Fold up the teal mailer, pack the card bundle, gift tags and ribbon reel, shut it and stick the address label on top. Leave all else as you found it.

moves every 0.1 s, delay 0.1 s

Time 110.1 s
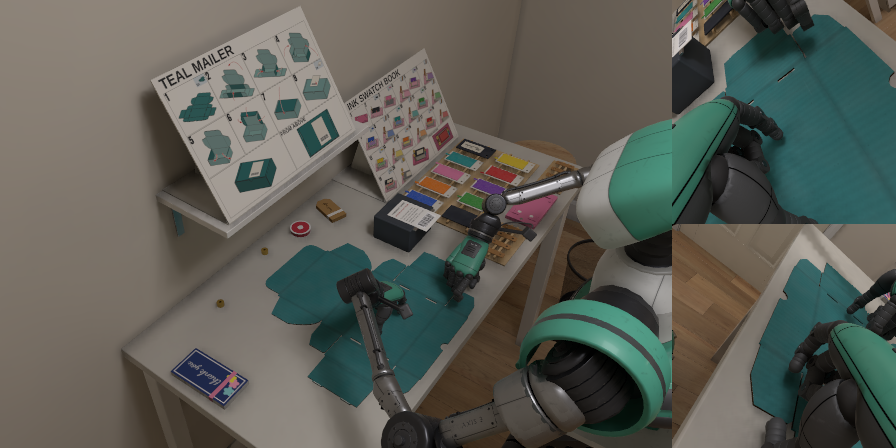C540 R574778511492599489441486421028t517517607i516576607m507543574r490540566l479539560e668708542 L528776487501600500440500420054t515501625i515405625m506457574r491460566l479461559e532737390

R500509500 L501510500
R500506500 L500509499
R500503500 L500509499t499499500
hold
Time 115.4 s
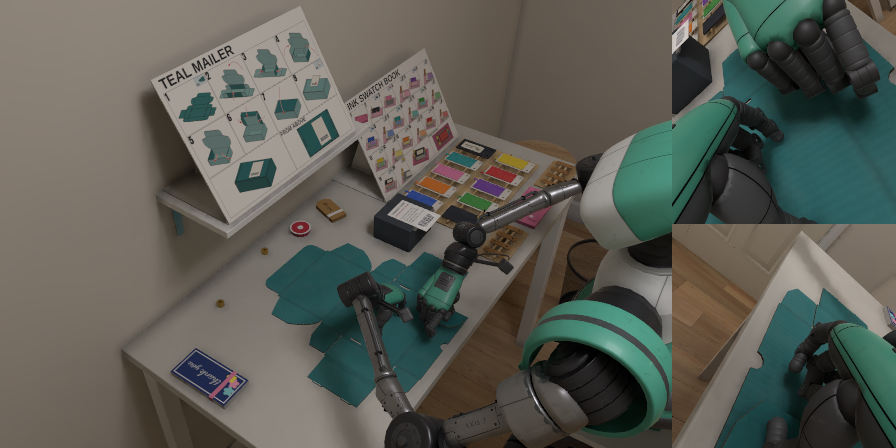C540 R556774487492599489441486421027t516517606i516576607m507543574r490540566l479539560e648714542 L528776488500600501440501420055t516502624i515407626m506456567r490459559l479460554e533737391

R512475520t500499500e518482508 Lm500500502r500500502l500500502
R509473517 Lt500494501i500503500
R506471514 Ll500500501
R506479524t500501500 Lt500495500i500501500
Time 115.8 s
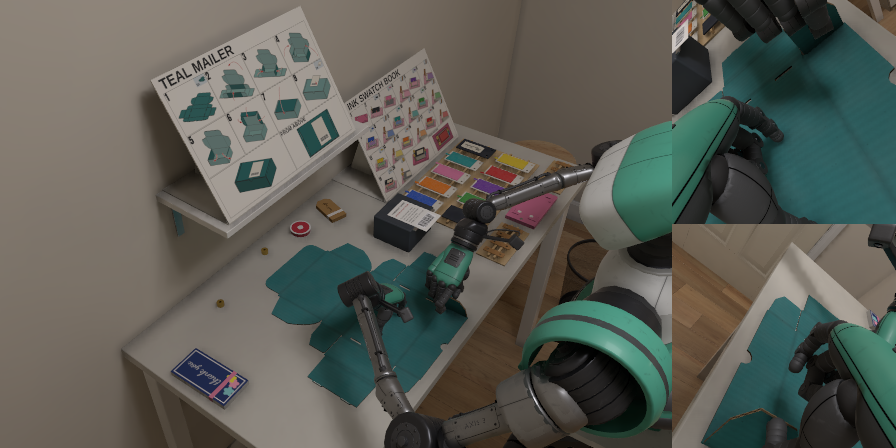C540 R561760494491599489441486421028t516517607i516576607m507543574r490540566l479539560e655707544 L529776488500600501440501420055t516502624i515408625m506456569r490459561l478460556e533737391

R509492538 Lm500500501
R505500546 Lt500496500r500500501l501501501
R497504547 Lt500497501i500500501m500500502
R483509543t500499500 Lr500501502
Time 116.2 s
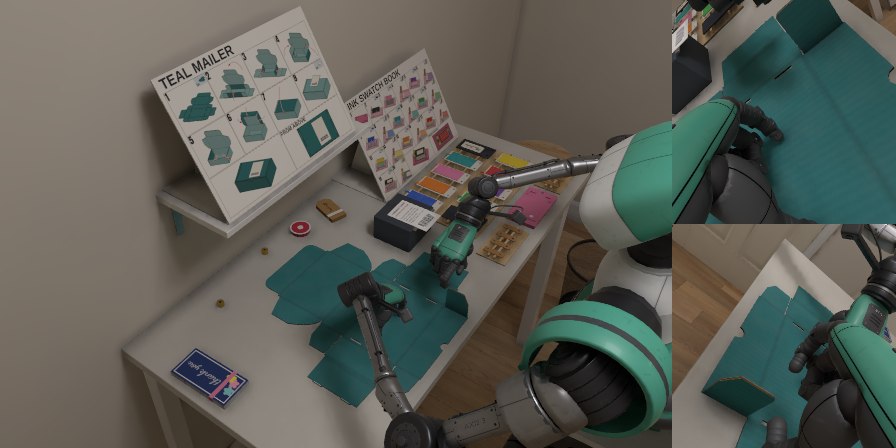C540 R563760510492599489441486421027t516518607i516576607m507543574r490540566l479539560e660705544 L529776488500600501440501420055t515502624i515407625m506456570r490459562l479461557e533737391

R473513538e474507499 Lm500500502l500500501
R467514535e467507498 Li500499500
R466515535e465507496 Lt500494501i500503500
R466517533e463509494 Lt500490501i500507500m500500498r500499498l500499498
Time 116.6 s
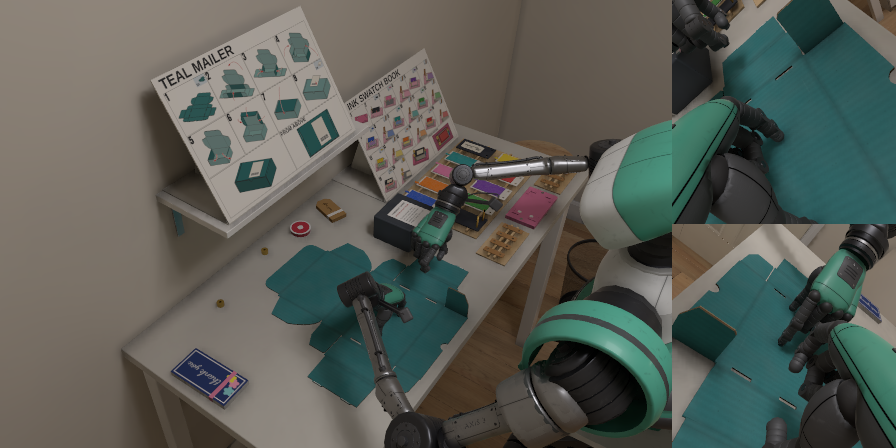C540 R552765525492599488441486421028t516517607i516576607m507543574r490540566l479539560e648708543 L528776488500600501440501420055t516502624i515408626m506456572r490460563l479461558e533737391

R467518532 Lm500500497r500500497
R471520526 Lt500491501i500505501
R476521520 Lt500493501i500503501m500500497r500500497l500499498
R483519513 Lt499494501i500502501r500499498
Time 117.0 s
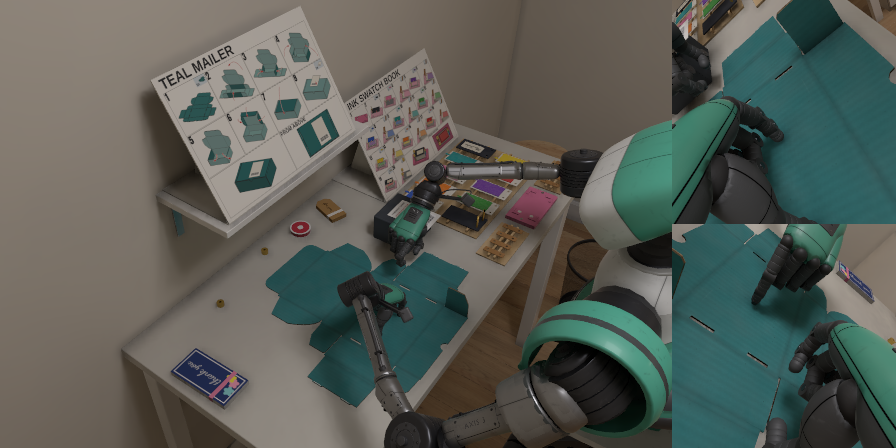C540 R541772536492599488441486421028t516517607i516576607m507543574r490540566l479539560e633712539 L528776488500600501440501420055t516502624i515408626m506456569r490460560l478460555e533737391

R489515509 Lt499495500i500501500m500500499r500499500l501500500
R494509505 Lt499494501i500503500m500500501
Lt500491501i500506501m501500500l501501500
Rt499500500 Lt500493501i500505501m500500499r499500499l500500499
